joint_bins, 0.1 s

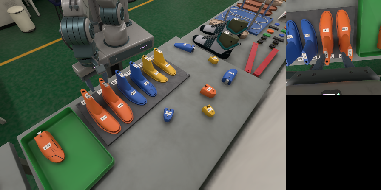R joints 44 19 10 112 -5 50 -41, 420 -262 130, -1 -1 -100, 16 -99 1, 54. Torso joints 515. Base. Camera 830 -324 563, -49 33 -81, 57 82 -1

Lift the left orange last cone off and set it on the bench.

126 127 129 131 129 126 131 127 128 128 128 128
